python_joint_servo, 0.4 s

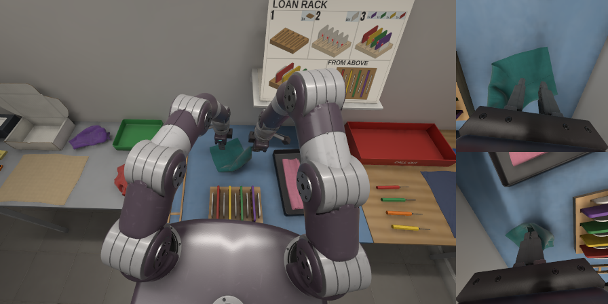R joints -13 46 6 103 11 15 -87, 495 -75 966, 16 9 -98, -99 1 -16, 2. L joints -13 55 29 57 -1 34 -78, 554 74 896, 8 -1 -100, 100 -4 8, 29. Torso joints 813. Base. Head 5 57. Camera 13 6 1676, 54 4 -84, 8 -100 0
right.servo_j([-0.233, 0.800, 0.110, 1.793, 0.198, 0.258, -1.522])
right.gripper.move(0.002)
left.servo_j([-0.233, 0.957, 0.510, 1.000, -0.018, 0.594, -1.362])
left.gripper.move(0.029)
torso.move(0.813)
base.move(0.000, 0.000, 0.000)
head.move(0.080, 0.998)

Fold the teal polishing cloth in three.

right.servo_j([-0.147, 0.818, 0.279, 1.653, 0.785, 0.264, -2.149])
right.gripper.move(0.000)
head.move(0.081, 0.998)
